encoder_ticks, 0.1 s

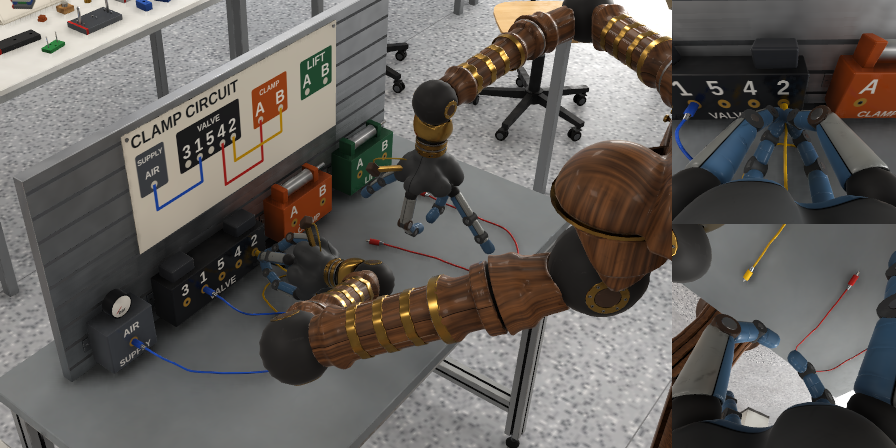R joints 39 89 -99 121 84 -83 172, 550 -86 170, 0 1 -100, 1 -100 -1, 23, tips 0 -21 163, 146 0 157, 0 22 163, -146 0 158. L joints 36 66 -120 100 -20 -72 -117, 815 91 61, 95 0 -30, 21 -71 67, 0, tips 0 8 177, 9 -1 180, -1 -10 179, -14 2 177. Torso joints 398. Base. Camera -216 1160 1286, 49 -62 -61, -78 -63 0
2487,3056,921,3422,3005,1108,4008,23,0,-21,163,146,0,157,0,22,163,-146,0,158,2456,2797,681,3183,1823,1231,721,0,0,8,177,9,-1,180,-1,-10,179,-14,2,177,398,0,0,2048

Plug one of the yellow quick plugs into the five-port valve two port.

2487,3055,920,3419,3006,1109,4006,23,0,-21,162,145,0,158,0,21,163,-145,0,158,2452,2798,687,3166,1822,1239,724,0,0,-6,168,-20,0,160,0,17,161,8,0,163,398,0,0,2048
